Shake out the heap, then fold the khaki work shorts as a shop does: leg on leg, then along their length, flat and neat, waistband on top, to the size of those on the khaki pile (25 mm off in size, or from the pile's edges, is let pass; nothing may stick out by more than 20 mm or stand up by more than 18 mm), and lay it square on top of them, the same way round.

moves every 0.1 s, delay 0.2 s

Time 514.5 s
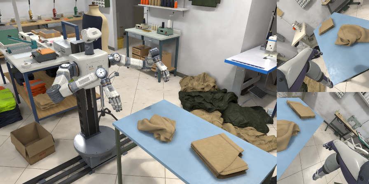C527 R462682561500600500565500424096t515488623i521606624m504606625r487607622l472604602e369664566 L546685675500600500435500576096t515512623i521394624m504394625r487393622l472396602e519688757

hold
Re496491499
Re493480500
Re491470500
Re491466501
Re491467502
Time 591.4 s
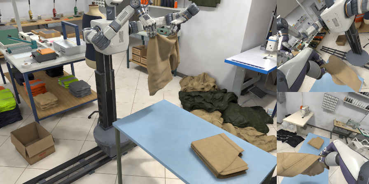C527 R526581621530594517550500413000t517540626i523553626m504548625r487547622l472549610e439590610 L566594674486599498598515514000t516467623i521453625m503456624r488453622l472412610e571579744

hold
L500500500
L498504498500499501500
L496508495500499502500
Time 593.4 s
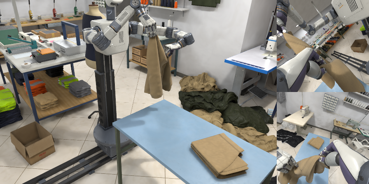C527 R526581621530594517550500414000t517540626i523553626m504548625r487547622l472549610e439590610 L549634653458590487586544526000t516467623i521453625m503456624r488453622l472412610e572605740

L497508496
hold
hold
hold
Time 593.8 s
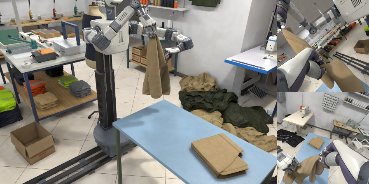C527 R526582620530594517550500413000t517540626i523553626m504548625r487547622l472549610e439590610 L547639650455588485584547528000t516467623i521453625m503456624r488453622l472412610e571610738

hold
hold
hold
Lt502473489i498515492m502505497r499498500
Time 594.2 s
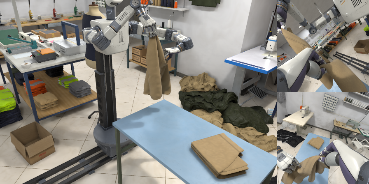C527 R526582621530594517550500413000t517540626i523553626m504548625r487547622l472549610e439590610 L547639650455588485584547528000t516467623i521453625m503456624r488453622l472412610e571610738

Lt500489497i500495501m501490502r499490501l500502500
Lt499510501i500478502m499471504r498474501l500505500
Lt499520502i500472501m500469501r499474501l501509500
Lt500525502i499476500m500475499r500477498l500502499
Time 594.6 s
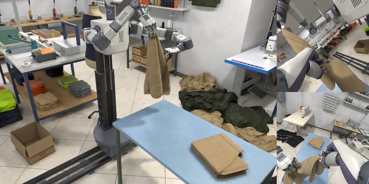C527 R526581621530594517550500413000t517540626i523553626m504548625r487547622l472549610e439590610 L547639650455588485584547528000t515464623i521449626m504450625r487447622l472414610e571610738

Lt500515501i500485499r502484497
Lt500505500i500494499m500496499r502486497l501498498
Lt500499500r501494499
Lr500501501
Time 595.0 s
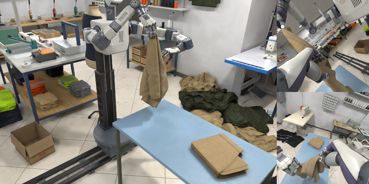C527 R526581620530594517550500413000t517540626i523553626m504548625r487547622l472549610e439590610 L547639650455588485584547528050t515487625i521423626m504421626r487422621l472419610e571610738

Lr499505502
Ll500500501
hold
hold
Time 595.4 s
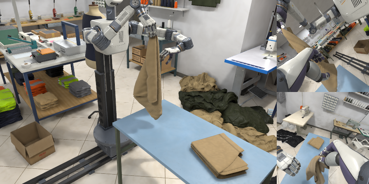C527 R526581620530594517550500413000t517540626i523553626m504548625r487547622l472549610e439590610 L547639650455588485584547528051t515486625i521420625m504420625r488418621l472418609e571610738

Ll500501500
hold
hold
hold
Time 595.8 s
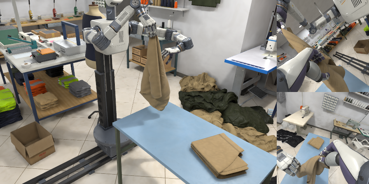C527 R526581620530594517550500413000t517540626i523553626m504548625r487547622l472549610e439590610 L547639650455588485584547528050t515486625i521420625m504420625r488420622l472418610e571610738

hold
hold
hold
hold
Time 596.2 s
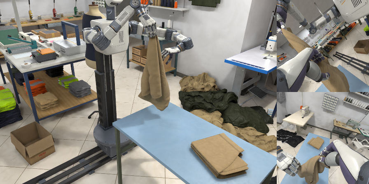C527 R526581620530594517550500413000t517540626i523553626m504548625r487547622l472549610e439590610 L547639650455588485584547528050t515486625i521420625m504420625r488420622l472418609e571610738

hold
hold
hold
hold
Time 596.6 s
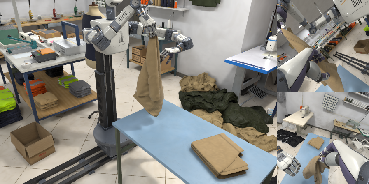C527 R526581620530594517550500413000t517540626i523553626m504548625r487547622l472549610e439590610 L547639650455588485584547528050t515486625i521420625m504420625r488420622l472418609e571610738

hold
hold
hold
hold
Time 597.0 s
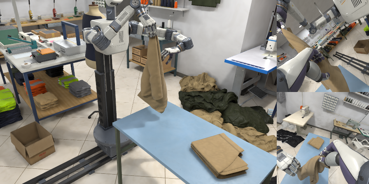C527 R526581620530594517550500413000t517540626i523553626m504548625r487547622l472549610e439590610 L547639650455588485584547528050t515486625i521420625m504420625r488420622l472418609e571610738

hold
hold
hold
hold
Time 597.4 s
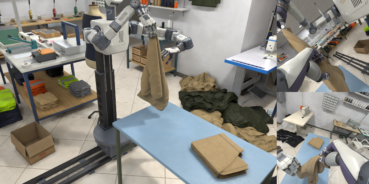C527 R526581620530594517550500413000t517540626i523553626m504548625r487547622l472549610e439590610 L547639650455588485584547528050t515486625i521420625m504420625r488420622l472418609e571610738

hold
hold
hold
hold
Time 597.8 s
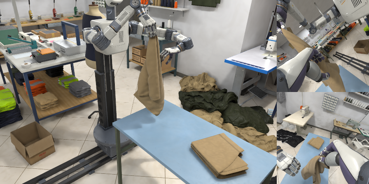C527 R526581620530594517550500413000t517540626i523553626m504548625r487547622l472549610e439590610 L547639650455588485584547528050t515486625i521420625m504420625r488420622l472418609e571610738

hold
hold
hold
hold
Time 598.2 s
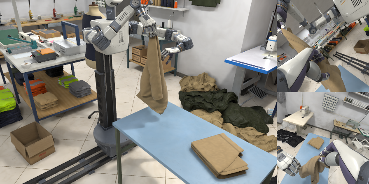C527 R526581620530594517550500413000t517540626i523553626m504548625r487547622l472549610e439590610 L547639650455588485584547528050t515486625i521420625m504420625r488420622l472418609e571610738

hold
hold
hold
hold
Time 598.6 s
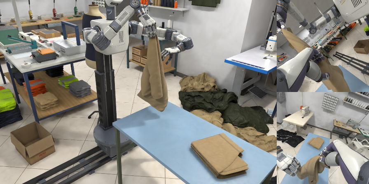C527 R526581620530594517550500413000t517540626i523553626m504548625r487547622l472549610e439590610 L547639650455588485584547528050t515486625i521420625m504420625r488420622l472418609e571610738

hold
hold
hold
hold
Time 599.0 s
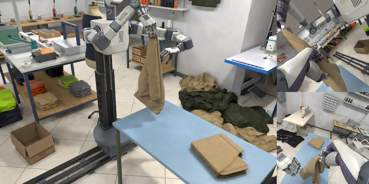C527 R526581620530594517550500413000t517540626i523553626m504548625r487547622l472549610e439590610 L547639650455588485584547528050t515486625i521420625m504420625r488420622l472418609e571610738

hold
hold
hold
hold
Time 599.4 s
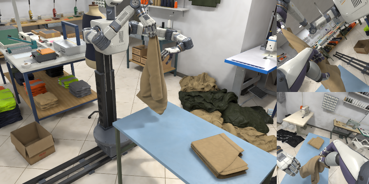C527 R526581620530594517550500413000t517540626i523553626m504548625r487547622l472549610e439590610 L547639650455588485584547528050t515486625i521420625m504420625r488420622l472418609e571610738

hold
hold
hold
hold
